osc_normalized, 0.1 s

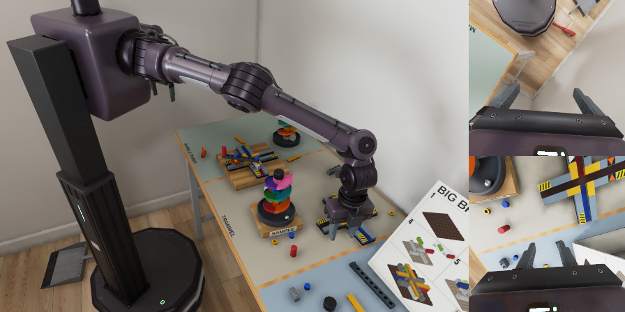R 158 -778 100, -1 1 -100, 71 -71 -1, 46. L 460 219 131, 0 0 -100, 0 100 0, 110. Base. Camera -476 -886 797, 65 48 -59, 58 -81 -2

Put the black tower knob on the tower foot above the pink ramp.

[-0.003, 0.003, 0.003, 0.000, 0.000, 0.000, 0.17, -0.003, 0.002, 0.001, 0.000, 0.000, 0.000, -1.00, 0.028, -0.008, -0.037]
